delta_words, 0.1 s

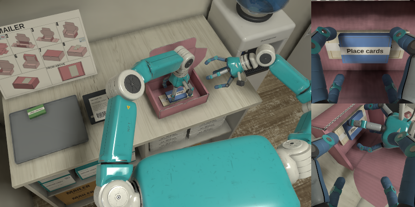R 255 886 688, -81 59 1, -40 -56 72, 92, tips 0 -53 123, 53 0 123, 0 53 123, -53 0 123. L 120 983 676, 1 100 1, -38 1 -92, 98, tips 0 56 123, 56 0 123, 0 -56 124, -56 0 124. Base. Camera 1901, 2 85 52, 100 -2 0

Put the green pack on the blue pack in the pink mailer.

R right 0 open 1t500500500i500500500m500500500r500500500 L left 14 up 34 near 7 tipaway 0 open 1t500500500i501500500r499500500 B500500500
